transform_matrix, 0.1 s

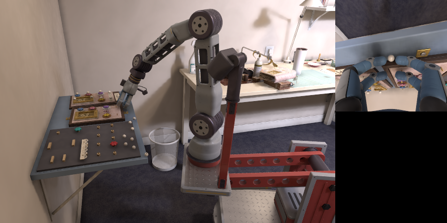R 752 -134 832, 47 9 -88, -18 98 1, 17, tips 18 -16 131, 18 17 131, -18 16 130, -18 -17 131. Base. Camera 387 1019 1382, 9 -89 -44, -99 -11 0
matrix: -0.865 -0.183 0.468 0.752 -0.158 0.983 0.092 -0.134 -0.477 0.005 -0.879 0.832; gripper: 0.017; thumb: 0.018 -0.016 0.131; index: 0.018 0.017 0.131; middle: -0.018 0.016 0.130; ring: -0.018 -0.017 0.131
base: 0.000 0.000 0.000

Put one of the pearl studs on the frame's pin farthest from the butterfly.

matrix: -0.865 -0.182 0.468 0.753 -0.158 0.983 0.092 -0.134 -0.477 0.006 -0.879 0.830; thumb: 0.018 -0.017 0.131; middle: -0.018 0.016 0.131
